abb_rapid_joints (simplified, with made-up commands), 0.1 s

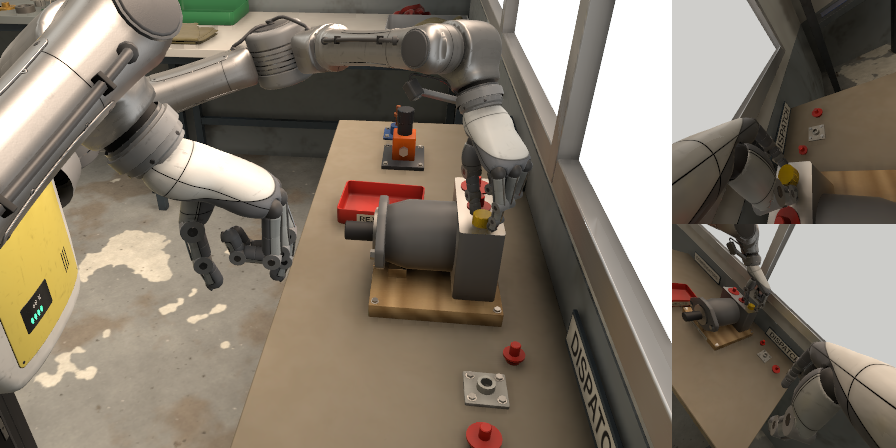R joints 104 84 -56 125 -83 90 -118, 435 -201 262, 0 0 -100, 100 9 0, 27, tips 14 21 134, 17 81 135, 7 47 80, -11 43 72. L joints 95 44 -68 76 110 -66 -18, 742 48 164, 0 0 -100, -35 94 0, 15, tips 15 -29 134, 16 -72 136, 7 -48 71, -11 -45 62. Torso joints 569. Base. Camera 506 -654 595, 3 85 -53, 100 -4 -1
T_ROB_R: MoveAbsJ [103.5,84.3,-55.9,124.7,-82.6,90.2,-117.8], v10, fine, tool0;
T_ROB_R: g_MoveTo 26.8;
T_ROB_R: Set_thumb [13.7,21.0,134.4];
T_ROB_R: Set_index [16.5,80.8,135.3];
T_ROB_R: Set_middle [6.8,47.1,80.3];
T_ROB_R: Set_ring [-11.0,43.5,71.5];
T_ROB_L: MoveAbsJ [95.0,44.0,-67.8,76.1,110.3,-65.8,-17.8], v10, fine, tool0;
T_ROB_L: g_MoveTo 14.7;
T_ROB_L: Set_thumb [15.1,-29.2,134.1];
T_ROB_L: Set_index [16.3,-72.2,135.9];
T_ROB_L: Set_middle [7.4,-48.0,70.5];
T_ROB_L: Set_ring [-10.8,-45.2,61.7];
Set_torso [569.0];
Set_base [0.0,0.0,0.0];

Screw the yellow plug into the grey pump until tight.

T_ROB_R: MoveAbsJ [103.5,84.3,-55.9,124.6,-82.6,90.2,-117.9], v10, fine, tool0;
T_ROB_R: g_MoveTo 27.0;
T_ROB_R: Set_thumb [13.5,20.9,134.2];
T_ROB_R: Set_index [16.5,81.0,135.4];
T_ROB_R: Set_middle [6.8,46.7,80.2];
T_ROB_R: Set_ring [-11.0,43.5,71.8];
T_ROB_L: MoveAbsJ [99.4,48.5,-78.5,89.1,94.1,-56.4,21.0], v600, fine, tool0;
T_ROB_L: g_MoveTo 20.7;
T_ROB_L: Set_thumb [15.0,-25.2,134.1];
T_ROB_L: Set_index [16.3,-77.2,134.9];
T_ROB_L: Set_middle [7.4,-48.0,72.5];
T_ROB_L: Set_ring [-10.8,-44.2,65.7];
Set_base [-0.1,0.0,0.0];
